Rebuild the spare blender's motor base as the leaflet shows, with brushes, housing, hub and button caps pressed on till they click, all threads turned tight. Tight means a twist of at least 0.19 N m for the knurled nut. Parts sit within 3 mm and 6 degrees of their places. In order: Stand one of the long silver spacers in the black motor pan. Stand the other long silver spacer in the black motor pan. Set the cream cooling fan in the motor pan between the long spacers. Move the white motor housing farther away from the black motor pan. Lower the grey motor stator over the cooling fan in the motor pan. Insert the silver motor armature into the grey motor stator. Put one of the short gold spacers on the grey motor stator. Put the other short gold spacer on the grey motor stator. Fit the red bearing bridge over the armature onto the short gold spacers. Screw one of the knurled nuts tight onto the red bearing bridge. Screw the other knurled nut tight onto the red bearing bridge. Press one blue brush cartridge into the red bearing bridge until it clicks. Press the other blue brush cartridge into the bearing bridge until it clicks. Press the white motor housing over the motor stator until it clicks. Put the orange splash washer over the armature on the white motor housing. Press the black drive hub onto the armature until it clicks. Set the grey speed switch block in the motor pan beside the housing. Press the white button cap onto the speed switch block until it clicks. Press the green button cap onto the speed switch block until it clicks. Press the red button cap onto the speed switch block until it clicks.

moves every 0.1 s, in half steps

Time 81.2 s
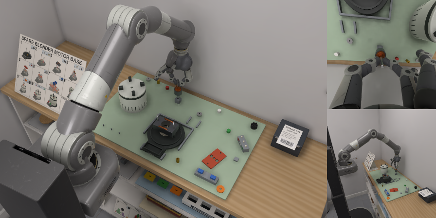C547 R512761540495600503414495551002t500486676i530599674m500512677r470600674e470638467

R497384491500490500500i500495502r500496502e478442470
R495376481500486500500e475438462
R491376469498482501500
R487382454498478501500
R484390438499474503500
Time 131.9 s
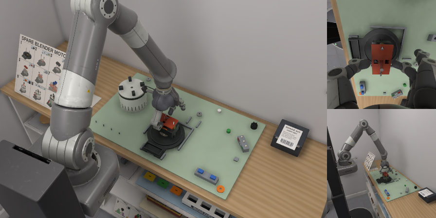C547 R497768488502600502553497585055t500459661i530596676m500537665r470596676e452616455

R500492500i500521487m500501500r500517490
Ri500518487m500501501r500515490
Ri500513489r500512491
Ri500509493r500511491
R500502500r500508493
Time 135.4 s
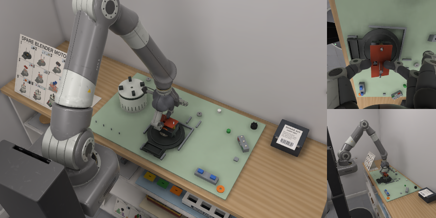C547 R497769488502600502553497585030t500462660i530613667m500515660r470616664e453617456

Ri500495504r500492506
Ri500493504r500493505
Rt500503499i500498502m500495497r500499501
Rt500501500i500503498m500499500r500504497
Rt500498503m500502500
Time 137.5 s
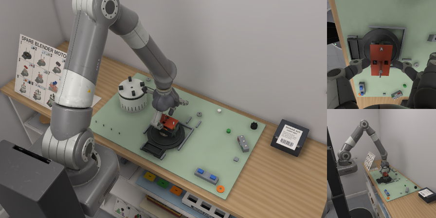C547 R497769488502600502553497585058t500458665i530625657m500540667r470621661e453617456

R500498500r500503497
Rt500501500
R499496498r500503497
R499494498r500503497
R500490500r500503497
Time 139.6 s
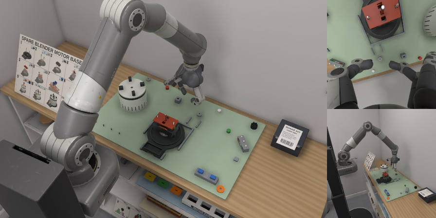C547 R523756508498600502436497577038t500467658i530620661m500529660r470624657e473623452

R556568541502428499500t500503500i500504496m500499500r500501500
R550588537502432499500t500501499i500503497m500498499r500499501
R540598528502442499500t500501500i500502498m500500501r500500499
R526598518502456499500t500501499i500501500m500497499r500499501
R512580510504472499500t500501500i500501499m500501500r500504497
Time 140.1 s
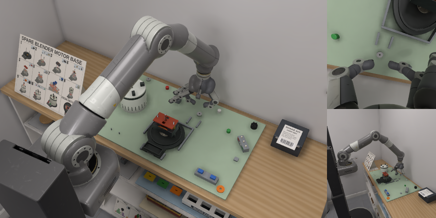C547 R535777516496600500405496531034t500470658i530624657m500527660r470622660e490646458

R504560505503484497500m500501500
R501540502501490497500r500502498
R498526501i500504496
R500512500502498499500i500503497r500501499
hold
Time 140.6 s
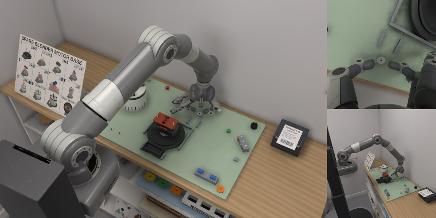C547 R536790517496600500402496519034t500470658i530621660m500527660r470622659e493654460

Rr500503497
hold
Ri500503497
Rr500503497
hold
Ri500503497
Ri500503497
Ri500503497
Ri500503497
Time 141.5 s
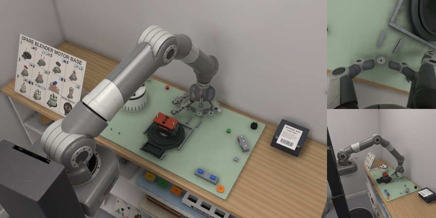C547 R536790517497600501402497519034t500470658i530617664m500527660r470622659e493654460

R500502500
R498506501i500505496
R498508501
R500510500
R500510500i500505496
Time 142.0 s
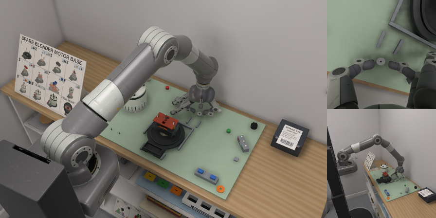C547 R536792517497600501402496519034t500470658i530621661m500527660r470622659e493655460

R500510500i500505496
R500510500
R500510500
R500510500
R500508500
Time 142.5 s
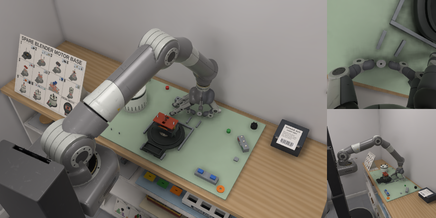C547 R536794517497600501402497519034t500470658i530625657m500527660r470622659e494657461

hold
R499502498
hold
R500500500
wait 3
Rt500505500m500496500r500502498
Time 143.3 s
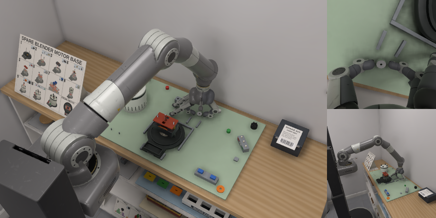C547 R536795517497600501402497519034t500470658i530625657m500527660r470622659e494657461

hold
Rm500495500
Rt500503500m500496500r500503497
Rt500502500m500496500
Rt500503500m500496500
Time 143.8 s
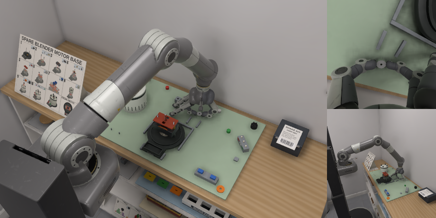C547 R536795517497600501402497519021t500476658i530625657m500521660r470621661e494657461

Rt500503500m500496500
Rt500500499m500499500
Rt500501499i500496503m500496498r500502498
Rt500504497i500493506m500492496r500498502
Ri500493506r500494505
Rt500506497i500492506m500491496r500492506
Rt500506498i500492506r500492506
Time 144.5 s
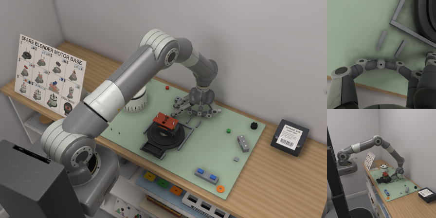C547 R536795517497600501402497519019t500477657i530617663m500519659r470615665e494657461

Ri500492506r500494504
Ri500492505r500494504
R502498499i500492505r500494504
R502492499i500492505r500493504
R501476497499502498500i500492505r500494504
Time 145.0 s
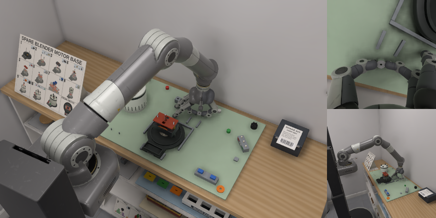C547 R536794517496600501402496519018t500477657i530608670m500518659r470609670e494657461

R499456496499508498500i500492505r500494503
R486434486500518500500i500494503r500495503
R466420466500530500500
R450416446500540500500i500497501r500496502e448398474
R438424431498546501500i500496501e440398469
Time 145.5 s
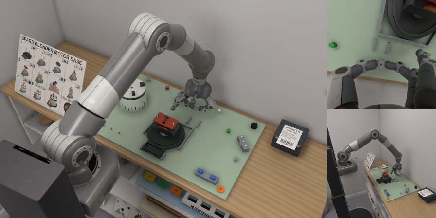C547 R530776510497600502408497540018t500477657i530599675m500518659r470601674e486637455

R431436423498550501500
R428446420499552503500i500497501r500498501
R431456421499550503500
R436470430498544501500
R447486443498540501500
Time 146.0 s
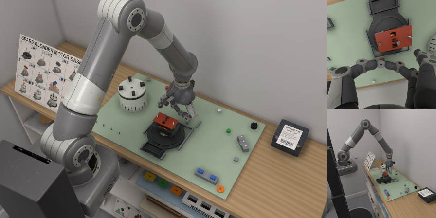C547 R511763489499600504436496577018t500477657i530595676m500518659r470598675e470615444

R461500457499536503500
R477508472499526503500
R489514487496514501500
R497512497
hold
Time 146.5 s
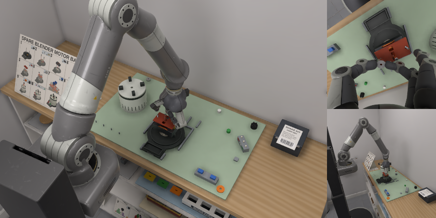C547 R505764483499600503453497588018t500477657i530595676m500518659r470598675e467613443

hold
hold
hold
hold
hold
hold
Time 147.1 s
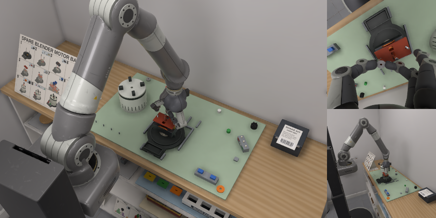C547 R505764483499600503453497588018t500477657i530595676m500518659r470598675e467613444

hold
R498502501
hold
R500504500
R500506500
R500506500
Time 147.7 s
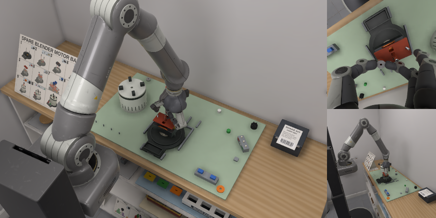C547 R505766483498600502453497588018t500477657i530595676m500518659r470598675e467613444

R500506500
R500508500
R500510500
R500510500
R500508500
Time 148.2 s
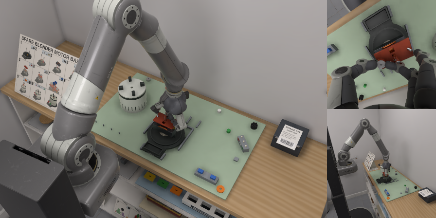C547 R505768483498600502453497588018t500477657i530595676m500518659r470598675e468615445

hold
hold
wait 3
R500502500500546500500t500506498m500490496r500499500
R500502500500594500500t500507497e465502528
R500500500500610500500r500499500
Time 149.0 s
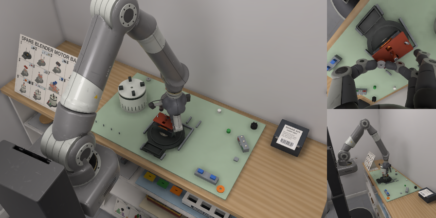C547 R506768483499600503486497599018t500477657i530595676m500518659r470597676e465615448

R500500500500610500500m500489495r500498501
R500502500500610500500
R500502500500610500500
R500500500499608498500e449516540
R500500500499600498500
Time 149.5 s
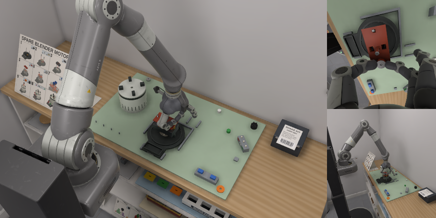C547 R506768482502600502579497561018t500478657i530595676m500518659r470595677e453618457

R500500500500562500500
hold
hold
hold
R500502500499546498500t500503499m500494498
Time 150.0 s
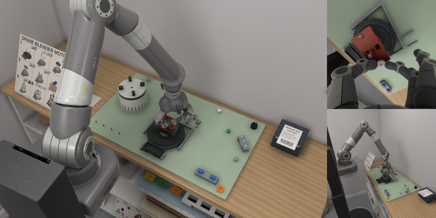C547 R506768482503600501593497537018t500478657i530595676m500519659r470595677e450619460

R500502500500584500500t500499500m500499500
R500500500500556500500t500498500m500501500
R500502500500506500500t500497500m500502500
R500502500500450500500t500496500m500503500
R500500500500410500500m500503500e535484474
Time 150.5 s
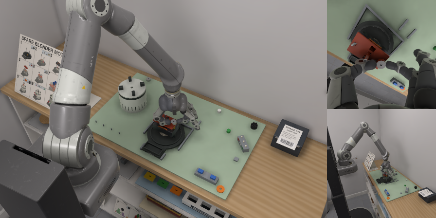C547 R506769482503600500600497507022t500475657i530595676m500521660r470595677e447621462

R501498502498396501500t500498500m500503500
R500500500499394503500i500507497r500507496
R501500502499394503500i500516492m500502500r500517491
R502500499498394501500i500517491r500523486
R498500501498394501500i500516490
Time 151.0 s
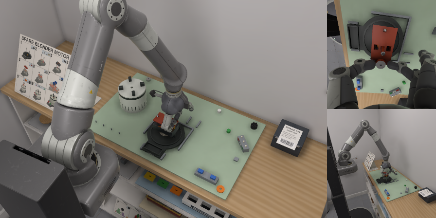C547 R506769483501600501548498588029t500473657i530605671m500524660r470606671e459617454

R498500501498394501500i500514489r500512491
R499500498498396501500i500511491r500508493
R499500498498404501500i500508493
R500500500500440500500r500503497
Rr500503497
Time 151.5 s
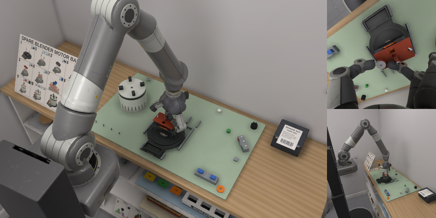C547 R505769483500600500453500589029t500472657i530623658m500525660r470620661e467615447

Rr500503497
Rr500503497
Rr500503497
Rr500503497
hold
Rr500503497
Rr500503497
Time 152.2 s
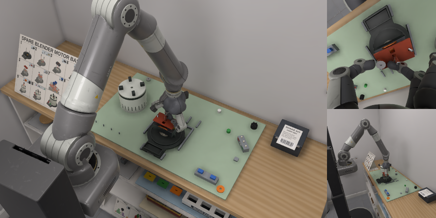C547 R505769483500600500453500588029t500472657i530624657m500525660r470618663e467615447

hold
Rt500504500m500496500r500508493
Rt500505500m500495500
hold
Rt500499500m500495500
R498498501t500499500m500498499
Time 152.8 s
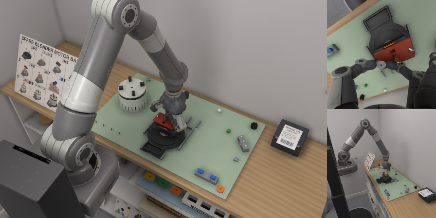C547 R505769483500600500453500589022t500475658i530624657m500521660r470621661e467615447

Rt500503499i500497503m500494497r500501499e491500505
Rt500507497i500494505m500490495r500497502
Rt500508496i500492506m500488494r500493505
R500500500500506500500t500508497i500492506m500489496r500493505
R500500500500546500500i500492506r500496503
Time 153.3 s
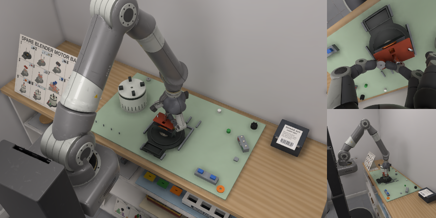C547 R505769483500600500455500589019t500476657i530616663m500519659r470610669e466616448

R500500500500588500500t500505499i500492505m500494498r500499501
R500500500500606500500t500505498i500492505m500493497
R502500499500610500500i500492505m500491496
R502500499500608500500t500507497i500492504m500490495
R500500500500608500500i500492504m500488494
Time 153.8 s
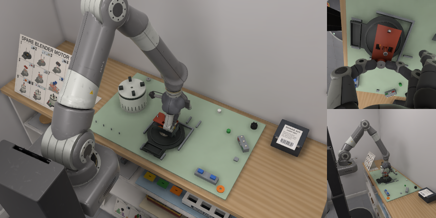C547 R506769483500600500547500588020t500476658i530604671m500519660r470609670e458617455

R500500500500608500500t500508496i500493504m500487494r500499500e457516535
R502500499500600500500
R500500500500562500500t500509496i500496503m500487494
Ri500496502r500495503
R500500500500502500500r500493504
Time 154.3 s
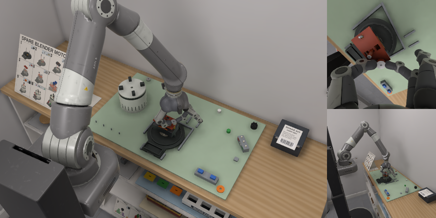C547 R506769482500600500593500537019t500477658i530597676m500518660r470606671e451620461

Rt500506497i500497501m500491496
hold
R500500500500506500500t500505498i500499500m500493497
R500500500500546500500t500502499i500501500m500497499r500501500
R500500500498578501500t500499500m500501500r500501499
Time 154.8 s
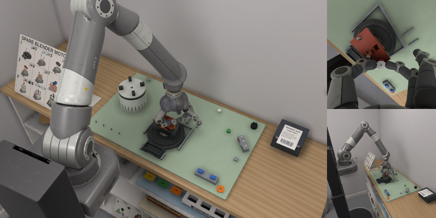C547 R506769482500600500597500523020t500476658i530594676m500519660r470601674e449621462

R500500500498554501500t500498500m500502500
R500500500500504500500t500497500m500502500
R502500499500450500500t500496500m500503499
R502500499500410500500r500501500
R501500502500394500500t500499500i500511494m500503500r500509495
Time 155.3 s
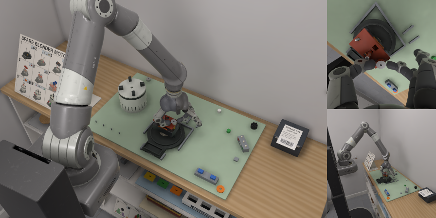C547 R506769482500600500594500535027t500472658i530595676m500523660r470602673e451620461

R498498501500394500500i500517491r500515490
R498498501500394500500i500520488r500515490e532486471
R500500500500394500500i500516489r500514490
R498500501500396500500i500512491r500509493
R500500500500394500500i500509493r500505496
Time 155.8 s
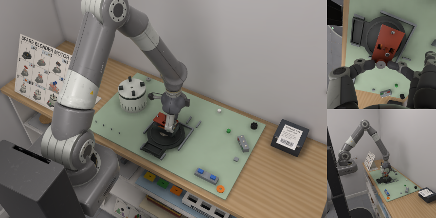C547 R506769483501600500519500598029t500472658i530619662m500525660r470621660e460616453

R499500498500394500500r500503497
R500500500500402500500i500502498e528496477
R498500501498442501500r500503497
R498500501500482500500i500502498
Ri500503497
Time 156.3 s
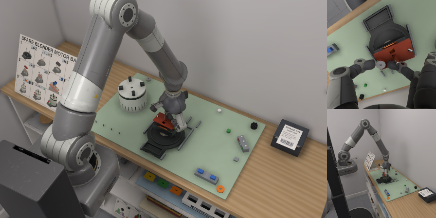C547 R505769483501600500453500588029t500472658i530622659m500525660r470621660e466615448

Rr500505496
Rt500504500i500503498m500496500r500503497
Rt500505500m500495500
Rm500495500
Rt500499500m500495500
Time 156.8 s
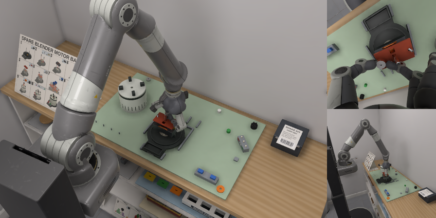C547 R505769483501600500453500588022t500475658i530624657m500521660r470624657e466615448

Rm500495500
Rt500502499i500499501m500496498r500499501
Rt500506497i500493506m500493495r500493506
Rt500505498m500495497
R500500500500508500500t500505499i500492506r500492506
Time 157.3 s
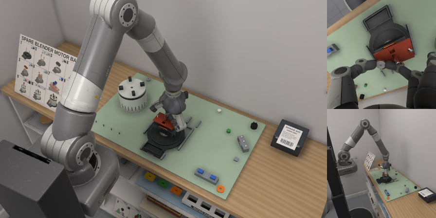C547 R505769483501600500453500588020t500476657i530621660m500518659r470621660e466615448

R500498500501546502500t500504499i500492506r500492506
R500498500501588502500i500492506m500494498r500492506
R500500500500606500500t500505498i500492505m500493497r500492505
R500500500500608500500i500492505m500491496r500492505
R500500500500608500500t500506497i500492505m500490495r500492505e459512534
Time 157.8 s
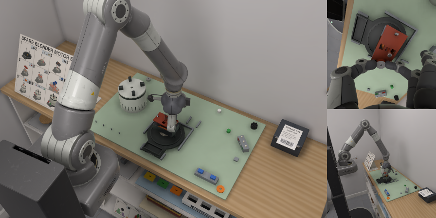C547 R506769483500600500528500596019t500476658i530608669m500518660r470608669e460617453

R502500499498608501500t500507497i500492505m500489495r500492505
R500500500500608500500t500508497i500492504m500488494r500492505
R500500500500600500500i500494503m500487494r500494503
R500498500500562500500i500495502
R500500500499520498500t500508496i500496502
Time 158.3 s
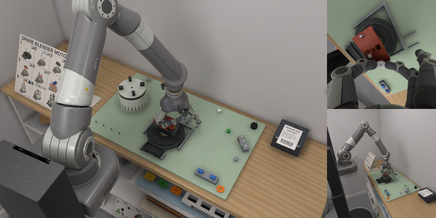C547 R506769482500600500592500538018t500477658i530598675m500518660r470597675e451620461

R500500500r500498501
hold
R500500500500506500500t500506497m500490495
R500500500500546500500t500502499i500501500m500496499r500501500
R500500500500580500500t500499500m500501500r500501499
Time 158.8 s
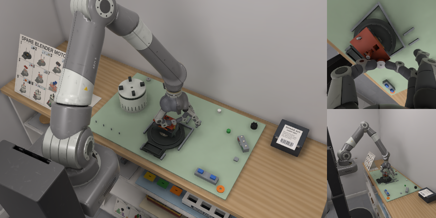C547 R506769482500600500597500523018t500477658i530595676m500518660r470596676e449621462

R500498500500554500500t500498500m500502500
R500500500500504500500t500497500m500503500
R502500499500450500500t500495500m500503499
R500500500500410500500t500496500i500514492m500505500r500513493
R500500500500394500500t500499500i500516491m500504500r500517490e535484472
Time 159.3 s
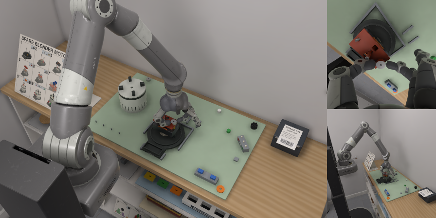C547 R506769483500600500594500535027t500472658i530599675m500523660r470599674e451620461

R500500500500394500500i500516490r500516490
R498500501500394500500i500514490r500515490
R498498501500394500500i500513490r500511492
R498498501498394501500i500510492r500508493
R500500500498396501500r500504497
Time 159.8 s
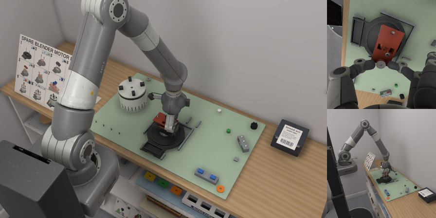C547 R505768483500600500518500598030t500473658i530622659m500525660r470620661e460617453

R500500500500396500500i500502498r500503497
R500500500500402500500r500505496
R500500500500440500500i500501499
hold
hold
